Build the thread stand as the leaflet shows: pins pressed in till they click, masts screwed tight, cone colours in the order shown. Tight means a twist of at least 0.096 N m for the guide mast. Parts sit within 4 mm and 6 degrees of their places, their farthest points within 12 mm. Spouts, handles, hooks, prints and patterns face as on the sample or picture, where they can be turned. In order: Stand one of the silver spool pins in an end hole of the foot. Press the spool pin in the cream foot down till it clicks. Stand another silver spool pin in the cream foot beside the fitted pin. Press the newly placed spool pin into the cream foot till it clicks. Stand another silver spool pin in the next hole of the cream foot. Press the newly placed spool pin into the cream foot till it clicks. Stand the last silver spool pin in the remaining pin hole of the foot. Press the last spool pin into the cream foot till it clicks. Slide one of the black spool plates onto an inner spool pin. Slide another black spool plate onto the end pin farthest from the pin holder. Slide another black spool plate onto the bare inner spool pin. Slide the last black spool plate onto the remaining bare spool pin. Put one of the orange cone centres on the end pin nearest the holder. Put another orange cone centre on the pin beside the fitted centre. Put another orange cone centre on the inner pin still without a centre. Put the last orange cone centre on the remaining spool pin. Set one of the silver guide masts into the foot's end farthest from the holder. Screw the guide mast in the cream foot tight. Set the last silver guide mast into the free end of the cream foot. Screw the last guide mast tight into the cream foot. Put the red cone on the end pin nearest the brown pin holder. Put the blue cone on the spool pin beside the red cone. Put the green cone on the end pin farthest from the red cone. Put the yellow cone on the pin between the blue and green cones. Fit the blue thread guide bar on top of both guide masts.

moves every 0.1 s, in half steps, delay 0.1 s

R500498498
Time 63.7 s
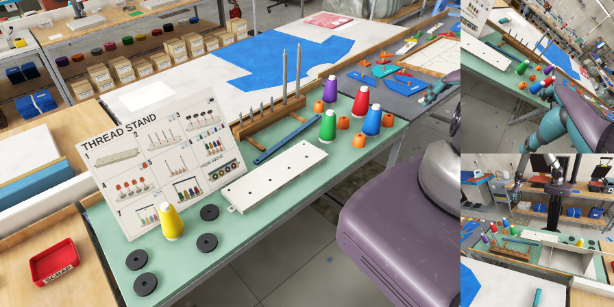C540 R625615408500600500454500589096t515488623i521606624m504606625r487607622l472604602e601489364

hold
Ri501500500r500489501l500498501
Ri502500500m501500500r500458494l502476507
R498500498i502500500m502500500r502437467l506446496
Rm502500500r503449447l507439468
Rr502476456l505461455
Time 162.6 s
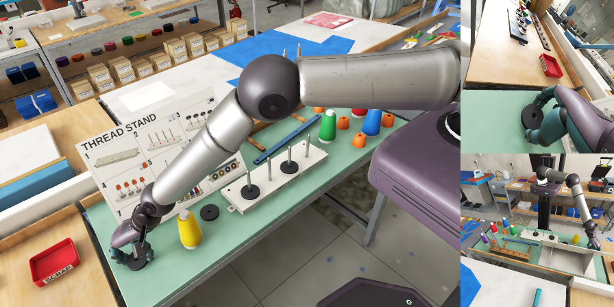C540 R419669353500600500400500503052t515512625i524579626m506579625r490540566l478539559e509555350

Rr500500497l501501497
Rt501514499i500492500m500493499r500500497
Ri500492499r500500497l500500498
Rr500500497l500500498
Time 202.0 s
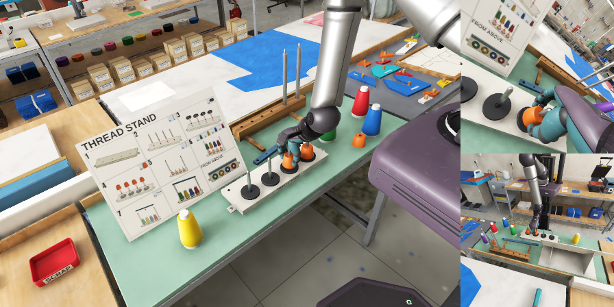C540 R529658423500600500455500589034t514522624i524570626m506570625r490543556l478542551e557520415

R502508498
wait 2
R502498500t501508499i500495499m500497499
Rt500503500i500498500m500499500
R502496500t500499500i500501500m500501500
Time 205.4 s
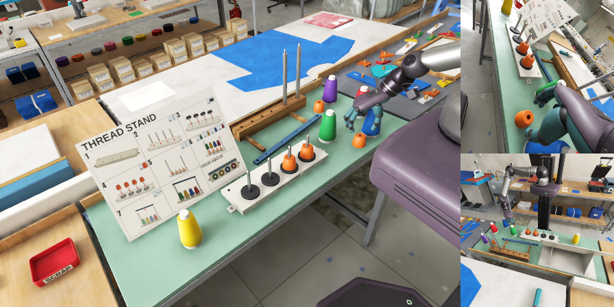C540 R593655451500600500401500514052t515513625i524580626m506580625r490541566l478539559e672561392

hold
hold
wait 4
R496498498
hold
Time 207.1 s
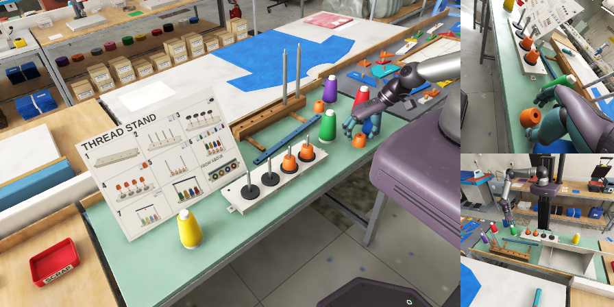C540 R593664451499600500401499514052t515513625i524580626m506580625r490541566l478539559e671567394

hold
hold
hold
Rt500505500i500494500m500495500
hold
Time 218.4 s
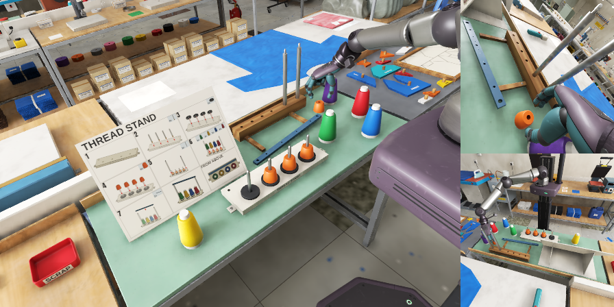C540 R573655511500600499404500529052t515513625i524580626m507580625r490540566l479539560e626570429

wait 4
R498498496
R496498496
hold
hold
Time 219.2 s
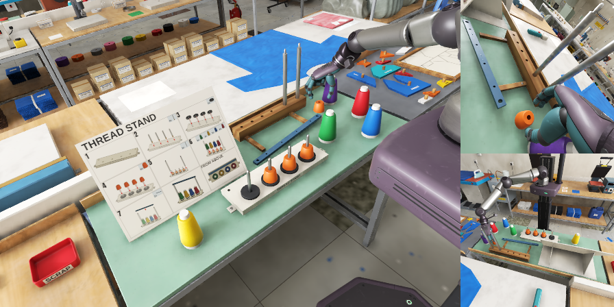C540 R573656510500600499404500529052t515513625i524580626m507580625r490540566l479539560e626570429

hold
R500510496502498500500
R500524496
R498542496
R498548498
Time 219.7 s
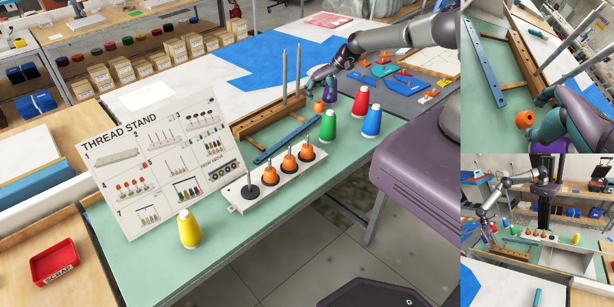C540 R572657510500600500404500528052t515513625i524580626m507580625r490540566l479539560e626571429

R498546496
R500536496
R500520496
R500508498
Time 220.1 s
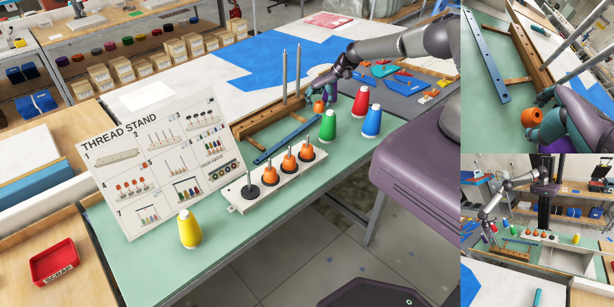C540 R572666510500600500404500528052t515513625i524580626m507580625r490540566l479539560e622577429

hold
hold
hold
Rt500505500i500494500m500495500
hold
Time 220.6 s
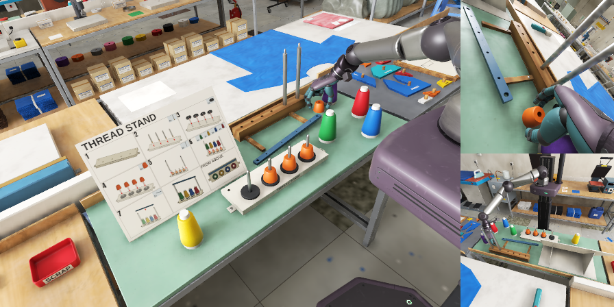C540 R572667510500600500404500528052t515513625i524580626m507580625r490540566l479539560e622578429

Rt500505500i500494500m500495500
Rt500505500i500493500m500495500
Ri500493500m500495500
Rt500504500i500493500m500495500
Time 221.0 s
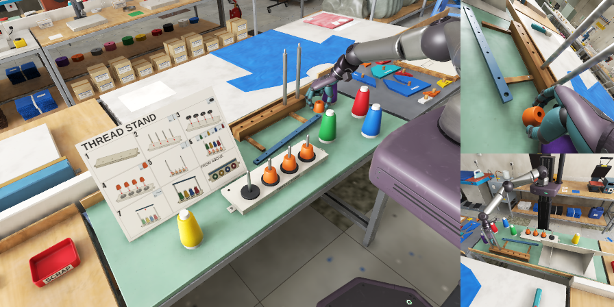C540 R572667510500600500404500528038t515519625i524571626m507573625r490540566l479539560e622578429

Rt500500499i500498499m500495500
Rm500495500
Rt500502500i499497500m499500500
Rt500508499i499495499m500500499r500500499l500500499
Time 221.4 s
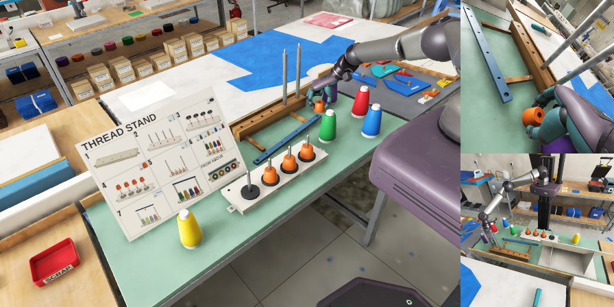C540 R572667510500600500404500528035t515518624i524568625m506568626r490540566l479539560e622578429

Rt501513499i499493499m500498499r500500497l500500497
Rt501513498m500496498l501500497
Rt501511498r500500497
Ri499492498r500500497l501501497
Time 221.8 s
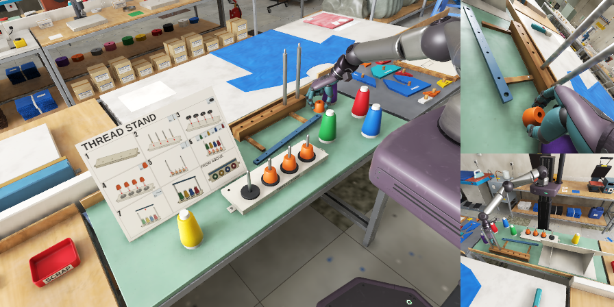C540 R572667510500600500404500528033t515521624i524568626m506569625r490540563l479539557e622578429

Rt501511498m500496499
Rr500500497l500500498
Rr500500497l500500498
Rl500500498
R500490498t502512498r500501498l500501498e504502496
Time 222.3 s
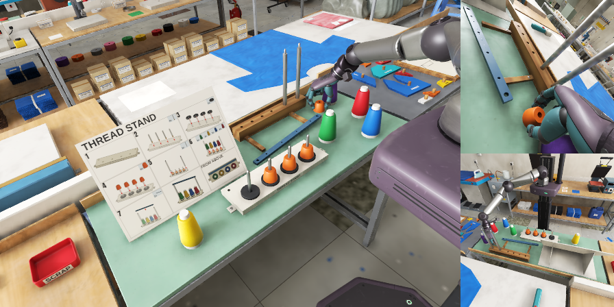C540 R572667510500600500404500528033t515520624i524567626m506569625r490540559l479539554e622578429

R500474498m500495499r500501498
R493452490i499492498l500501499
R482430473
R463426448r499501499l500501499
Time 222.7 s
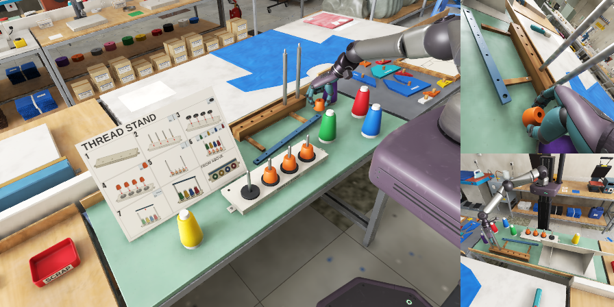C540 R572663510500600500404500528033t515520624i524567626m506569625r490541557l479540552e624576428

R446438421500502500500
R433454402
R428464392500504500500r500502499
R426468390
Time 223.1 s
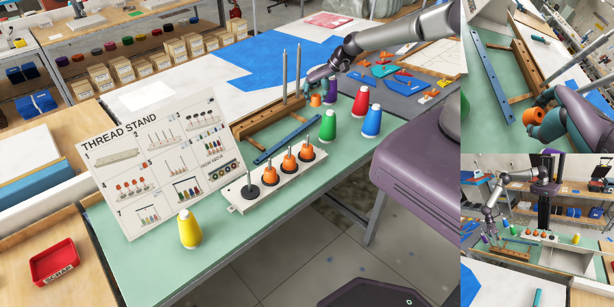C540 R564653499500600500404500529033t515520624i524567626m506568625r490542556l478541551e633562427

R426468390
R426468392500502500500e482418499
R426468394e464414502
R424468394500502500500
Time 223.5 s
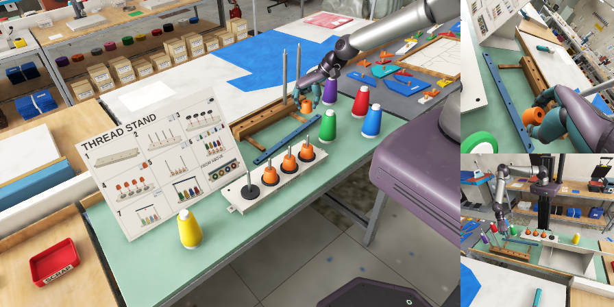C540 R551647480500600501405500531033t515520624i524567626m506568625r490543556l478541551e634546426

R426468394500502502500
R426468392498504502500
R426468392
R426468394
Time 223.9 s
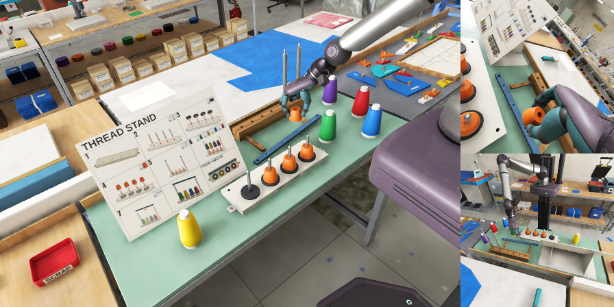C540 R538642462500600501405500532033t515520624i524567626m506568625r490543556l478541551e623530426

R426468394500502500500
R428468394
R428468394500504498500
R428468394
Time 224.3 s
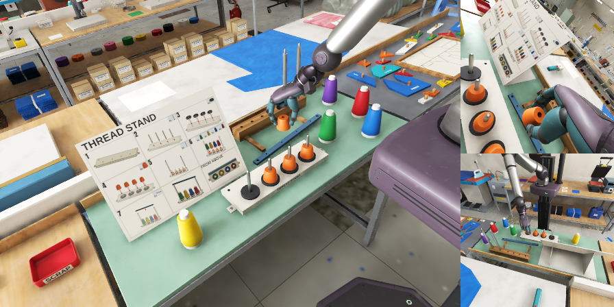C540 R525636444500600500406500534033t515520624i524567626m506568625r490543556l478541551e601512422

R426468394500504500500
R428466394
R428468394500502500500
R428468396500502500500
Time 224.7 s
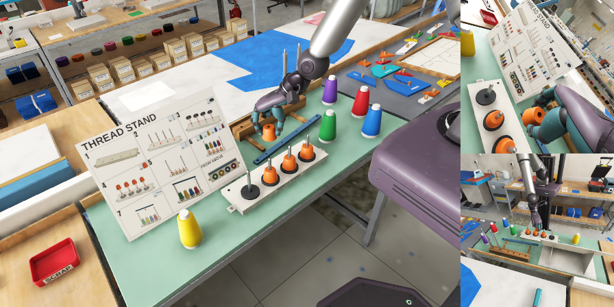C540 R512631425500600500407500536033t515520624i524567626m506568625r490543556l478541551e577500410

R428470394
R435490404500502500500
R448522421
R467548448500502500500
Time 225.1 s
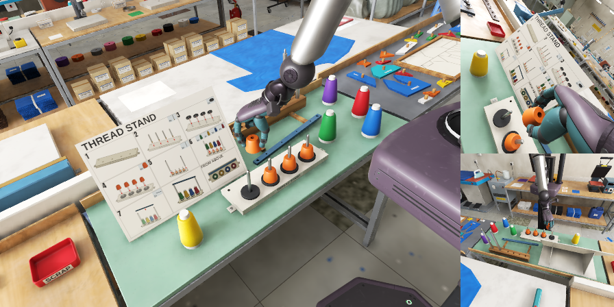C540 R499627407500600500407500537033t515520624i524567626m506568625r490543556l478541551e560494394

R483552473
R497538490
R502520498
hold
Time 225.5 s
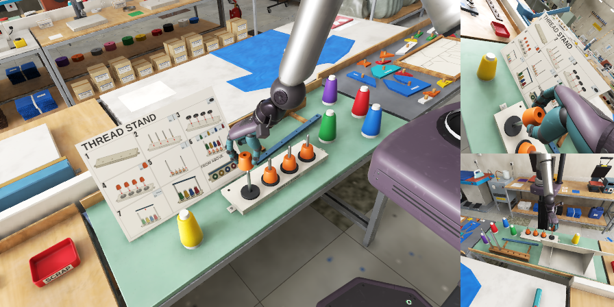C540 R495635401500600500407500538033t515520624i524567626m506568625r490543556l478541551e549499391

hold
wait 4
R506498500
hold
hold
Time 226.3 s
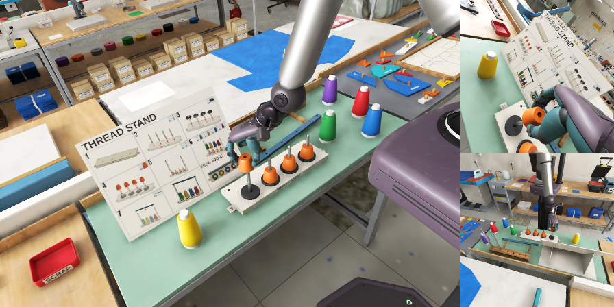C540 R495636401500600500407500538033t515520624i524567626m506568625r490543556l478541551e549500392

hold
hold
R504510498
R506520498
R508530498
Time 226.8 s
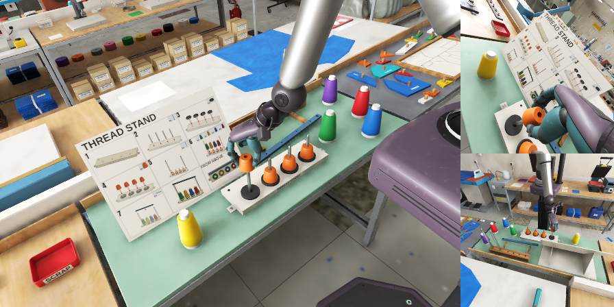C540 R495636401500600500407500538033t515520624i524567626m506568625r490543556l478541551e549500392

R506534498
R504540498
R502548498
R502562498502500500500
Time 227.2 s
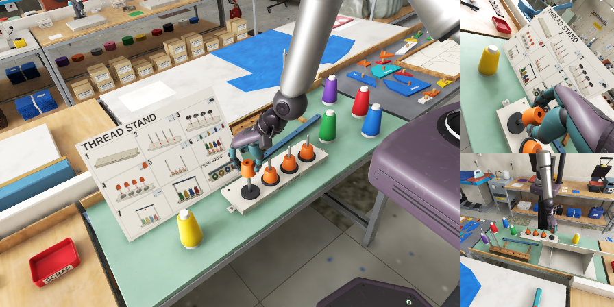C540 R496642401500600500407500538033t515520624i524567626m506568625r490543556l478541551e546505395

R502572498
R502568496
R502554498
R504538498
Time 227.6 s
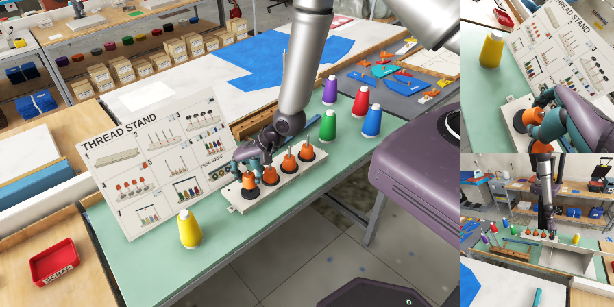C540 R496654400501600501407500538033t515520624i524567626m506568625r490543556l478541551e540516398

R504528500
hold
R502506500t501512498i498491498m500496499
hold
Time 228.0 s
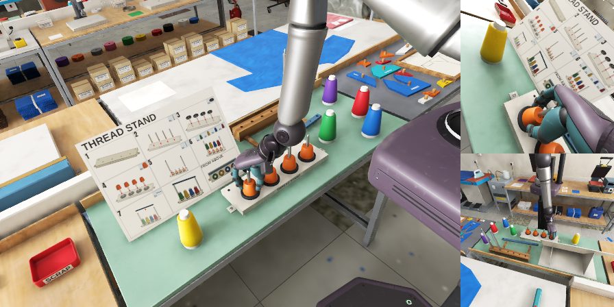C540 R496660400500600501407500538033t515520624i524567626m506568625r490543556l478541551e537522400

hold
Rt500506499i500496499m500498499
R502498500t501500500i501500500m499500500
Rt500498500i500502500m500502500
R502494498t500496500i500504500m500504500
R502480498t500493500i500511500m501509500r500499502l500499501
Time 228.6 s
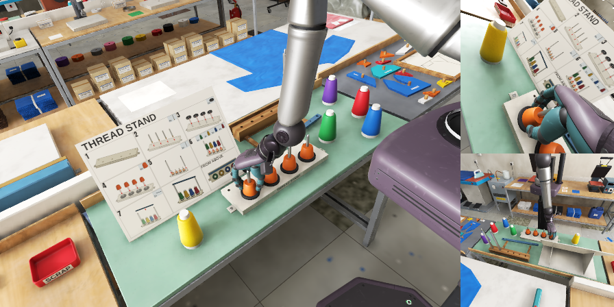C540 R496660400500600501407500538035t515519625i524568626m506569625r490543556l478541551e537522400

R504458500t500495500i500510500r500496503l501497503
R506426508t500499500i500506500m500505500r500499505l500498505
R511402521t500502500r500499503
R520390543500496500500r500501505l500500502
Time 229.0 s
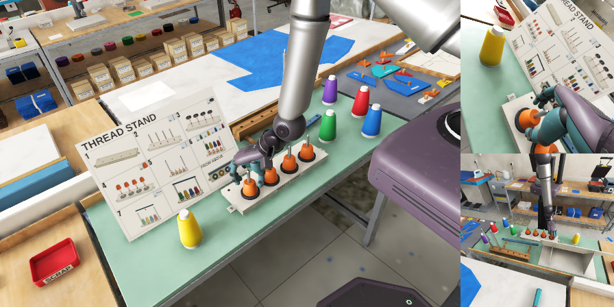C540 R496654401500600501407500538050t515513625i524579626m507578625r490540559l478539554e540516399

R528394566500494500500r500499505l501501503
R537410590498492500500r500499505
R542424607498492500500r500500502l500500503
R548436615500492500500r500500501
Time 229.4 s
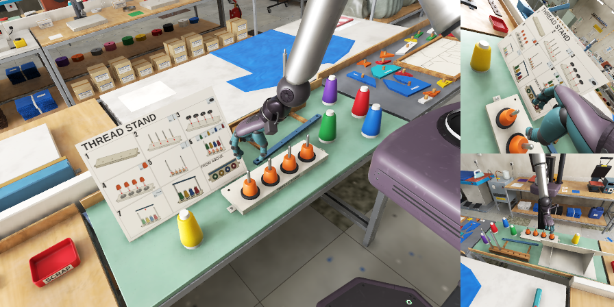C540 R500636410500600501406500535048t515515625i524578626m506578625r490540565l479540558e556501400

R549440617500490500500
R547442617500490500500l501500501
R547442619500492502500
R549440621500492502500
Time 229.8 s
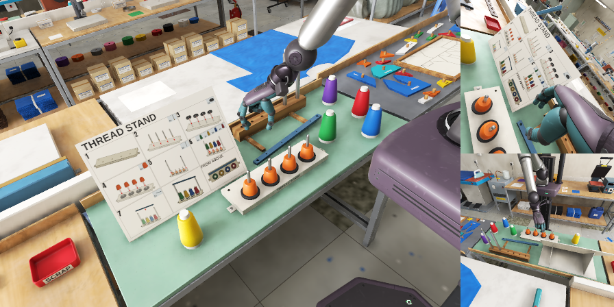C540 R507625430501600500405501530048t515515625i524578626m506578625r490540566l478539559e582500411

R549440619500492502500
R549440619500490500500e614558533
R549442617500490500500
R547442617500492500500
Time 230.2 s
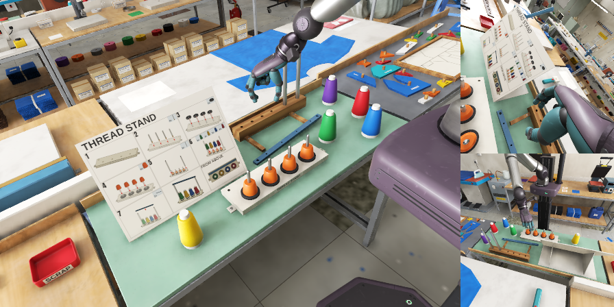C540 R515615452500600501403500525048t515515625i524578626m506578625r490540566l479539560e607509419

R547442617500492500500
R545442617500492500500
R546442615500490500500
R546444615500490500500
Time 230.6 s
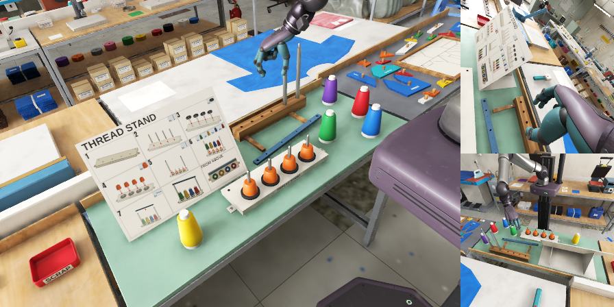C540 R524605473500600501402500519048t515515625i524578626m506578625r490540566l479539560e617518423

R546442615500490500500
R546442615500492500500
R544448615500492500500
R540476602500492500500
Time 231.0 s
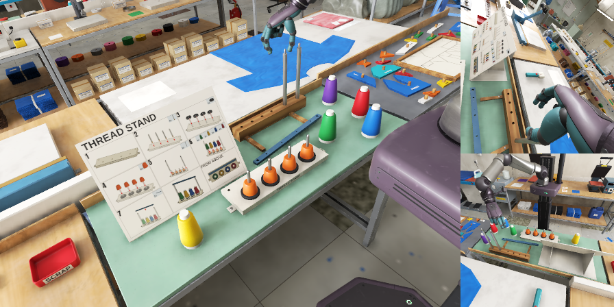C540 R531595493500600500401500513048t515515625i524578626m506578625r490540566l479539560e616526427

R533510586
R523536553500496500500
R513540525
R506528504
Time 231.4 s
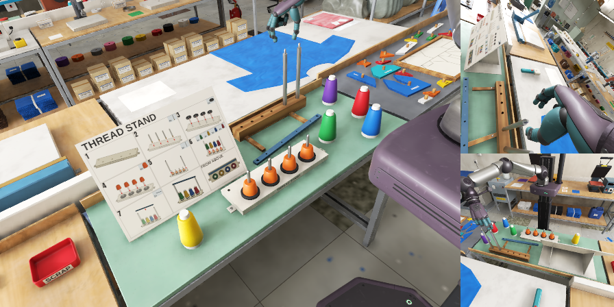C540 R537594509500600500400500509048t515515625i524578626m506578625r490540566l479539560e606537432

R502512498502500500500
hold
hold
hold
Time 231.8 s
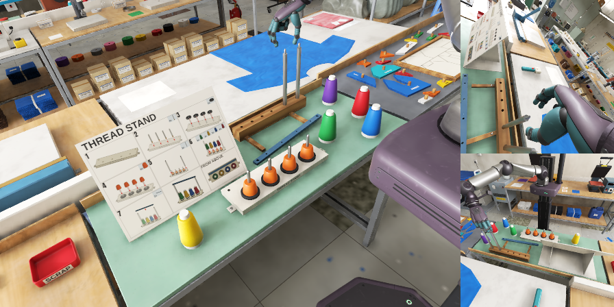C540 R538598510500600500400500509048t515515625i524578626m506578625r490540566l479539560e605539432

hold
R500498496
R498498494
hold
R498498496
hold
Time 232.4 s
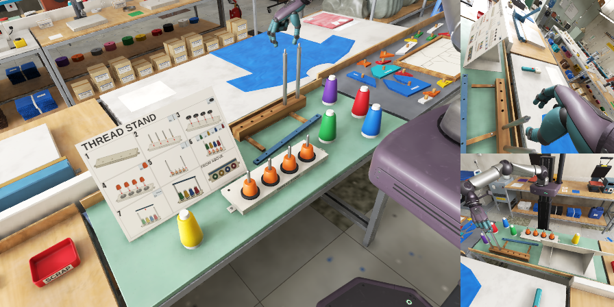C540 R538598510500600500400500509048t515515625i524578626m506578625r490540566l479539560e606539432

hold
R500512496t500505500i499494500m500495500
R500530496
R500558496t500505500i500493500m500495500
R502578498t500505500m500495500
R502584498t500501500m500499500e497550510
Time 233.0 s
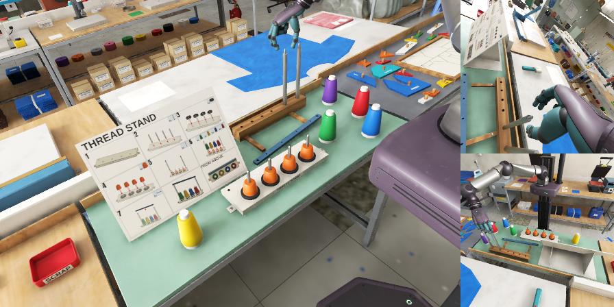C540 R537603510500600500400500509038t515520625i523572626m506573625r490540566l479539560e606541433

R500576498t500506499i500496499m500497499r500500499l500500499e496548508
R500558498t500502500i500499500m500499500r499500500l500500499e496540506
R500542496r500500501l500499500e496528504
R500522496r500500501l500500501e496514502
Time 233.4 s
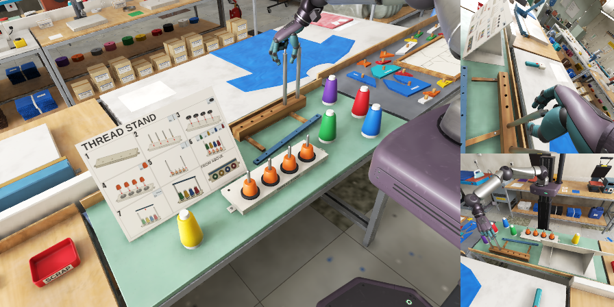C540 R538616510500600500400500509030t516524624i524568625m506570625r490540566l479539559e606548434

Re496506502
hold
hold
hold
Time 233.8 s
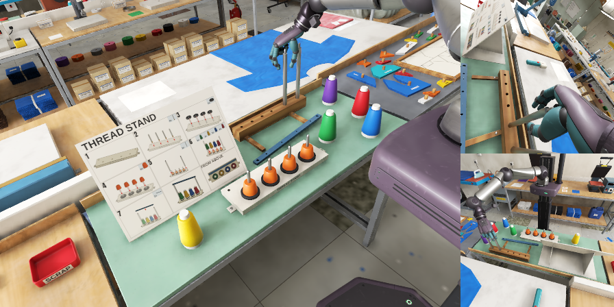C540 R537619510500600500400500509031t515524625i524569626m506570625r490540567l479539560e606550434

Rt500506500i500493500m500495500
hold
Rt500506500i500493500m500495500
Rt500505500i500493499m500495500
Rt499505500i500493500m500495500
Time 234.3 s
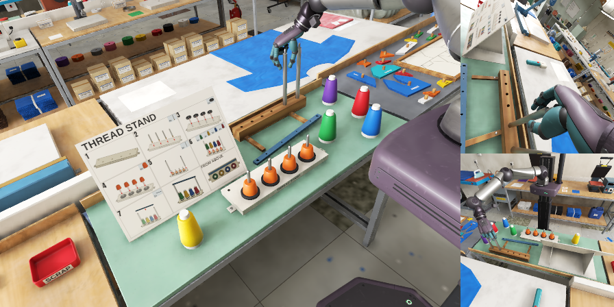C540 R537619510500600500400500509020t516529625i524563626m506565625r490540567l479539560e606550434

Rt499505500i500493500m500495500
Rt500505500i500494500m500495500
Rt500501500i499498499m500495500
Rt501506498i499496498m500498499r500500499l500500499
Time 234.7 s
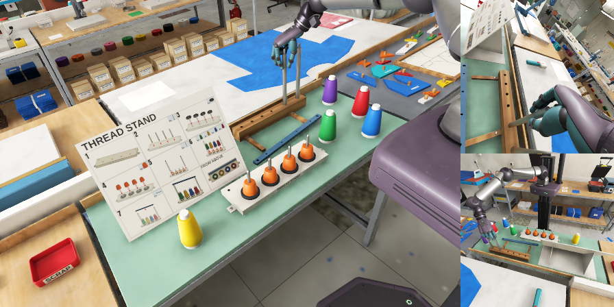C540 R537619510500600500400500509010t515533625i525556626m506560626r490540567l479539560e606550434

Rt501513496i498494498m500496498r500500497l500500498
Rt502518493i498492497m499495496l501500497
Rt502517494r500500497
Ri498491497m499492497r500500497l501501497
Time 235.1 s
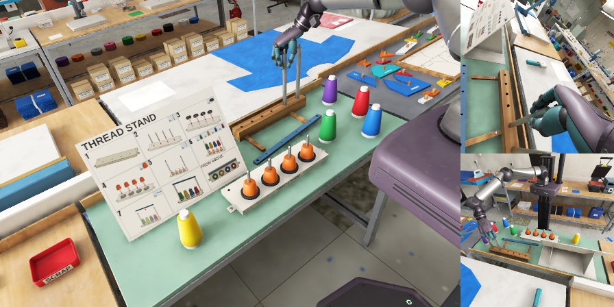C540 R537619510500600500400500509008t515535624i524555626m506559625r490540564l479539558e606550434

Ri498490497m500492497r500500497
Rt502516495r500500497l500500498
Rm500492496r500500497l500500498
Rt502517494m500491496l500500498
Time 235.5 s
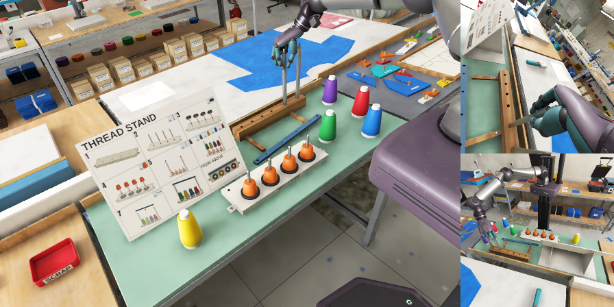C540 R537620510500600500400500509006t514535624i524554626m506559625r490540561l479540555e606550434

Rr500501497l500501498
R502496498t502518494l500501498
R502482498
R500464498
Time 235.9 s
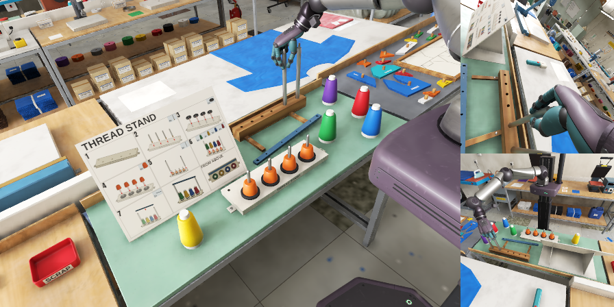C540 R537620510500600500400500509006t514535624i524554626m506559625r490541558l478541553e606550434

R500434498r499501499l500501499
R498412494
R493402482500496498500
R484408465500492498500r500502499
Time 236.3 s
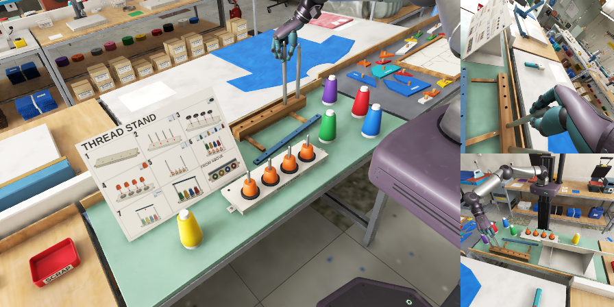C540 R537611510500600500400500509006t514535624i524554626m506559625r490542557l478542551e606545433

R469436440500486500500e515456491
R458464420500480500500e523466489
R451488405500476500500
R449496403500476500500
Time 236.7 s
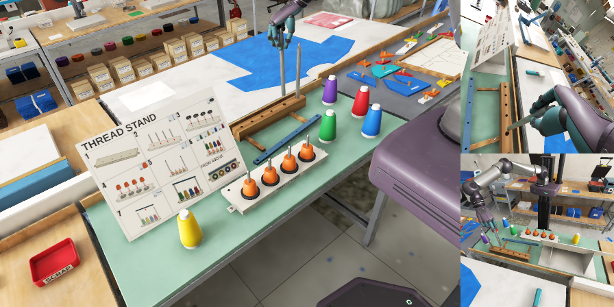C540 R533598501500600501400500502006t514536624i524554626m506559625r490543556l478542551e609536431

R447500403498476500500
R447500403498476500500
R450500401500476500500
R450498401500476502500
